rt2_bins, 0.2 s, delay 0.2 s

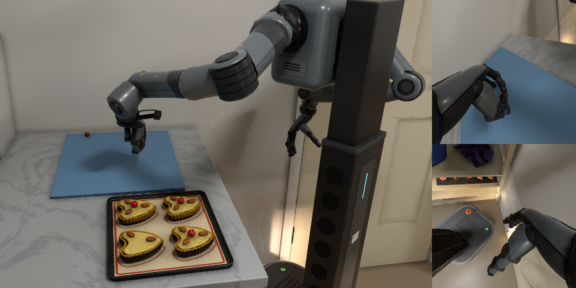R 151 -183 782, -54 4 -84, 83 20 -52, 96, tips 17 -13 122, 29 106 123, 6 107 125, -18 107 121. L 363 452 893, 0 0 -100, -69 73 0, 1, tips 17 -33 107, 25 -56 109, 6 -44 65, -13 -42 58. Base. Camera -616 1225 1432, 60 -70 -38, -75 -67 4

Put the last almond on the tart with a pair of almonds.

0 128 128 128 128 128 128 0 128 128 128 128 128 128 128 128 128 128 128 128 99 154 128 128 128 159 255 128 128 128 128 128 128 128 128 128 128 128 128 128 128 128
